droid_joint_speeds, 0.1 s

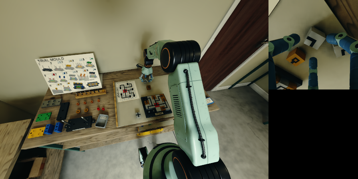R joints 1 45 75 0 54 70, 593 -11 61, -1 0 -100, 32 -95 -1, 55, tips 0 -35 146, 31 17 147, -31 18 147. Torso joints 290. Base. Camera 44 197 682, 58 -11 -80, -18 -98 0

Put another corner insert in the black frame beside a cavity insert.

[0.00, 0.01, -0.01, 0.00, 0.01, 0.00, 0.62, 0.000, 0.000, 0.000, 0.000, 0.000, 0.000, 0.000, 0.000, 0.000, 0.000, 0.000, 0.000, 0.00]
